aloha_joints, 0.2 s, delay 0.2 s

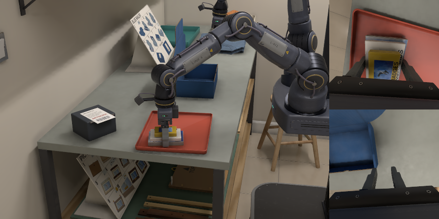R joints -62 26 -69 100 5 61 -6, 451 -212 1010, 14 -1 -99, -1 -100 1, 33. L joints 5 53 -46 59 20 66 -28, 554 474 847, 0 0 -100, 19 -98 0, 82. Torso joints 464. Base. Camera 284 1783 1540, 19 -90 -40, -98 -19 -2
[0.088, 0.932, -0.796, 1.033, 0.347, 1.160, -0.493, 0.74, -1.089, 0.455, -1.206, 1.746, 0.087, 1.056, -0.100, 0.30, 0.464, 0.000, 0.000, 0.000]

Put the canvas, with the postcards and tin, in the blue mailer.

[0.035, 0.847, -0.849, 0.957, 0.323, 1.327, -0.481, 0.72, -1.090, 0.455, -1.206, 1.747, 0.087, 1.056, -0.100, 0.30, 0.465, 0.000, 0.000, 0.000]
